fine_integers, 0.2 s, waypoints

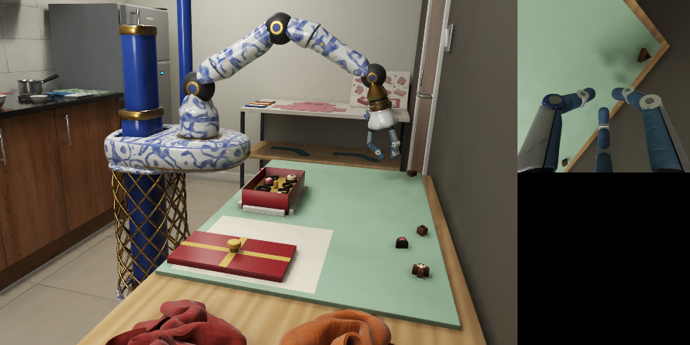R 707 20 105, 28 7 -96, 96 3 29, 29, tips 0 -23 147, 19 11 147, -20 11 147. Base. Camera 670 -1344 424, -27 92 -29, 96 28 2
70687,2010,10471,20513,21348,3763,2943,0,-2290,14667,1943,1130,14676,-1971,1139,14692,0,0,0

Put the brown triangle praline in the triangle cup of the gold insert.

74472,6588,9852,17992,23115,3970,2912,0,-2245,14672,1974,1127,14673,-1984,1137,14688,-1,21,0
